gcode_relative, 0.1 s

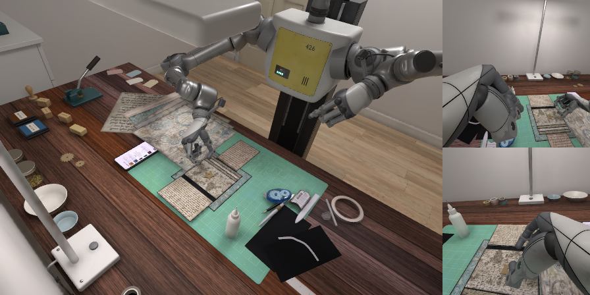R 608 -28 63, 12 65 -75, 99 -14 4, 15, tips 16 29 122, 18 73 124, 7 47 80, -11 44 71. L 430 214 289, 23 -61 -76, -97 -17 -16, 0, tips 22 -48 87, 19 -50 134, 6 -47 80, -11 -43 71. Camera 1073 375 696, -59 -43 -68, -64 76 8

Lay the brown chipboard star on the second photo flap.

T1 G91 G1 X-1.4 Y-12.7 Z12.7 A0.0 B0.0 C0.0 S14.7
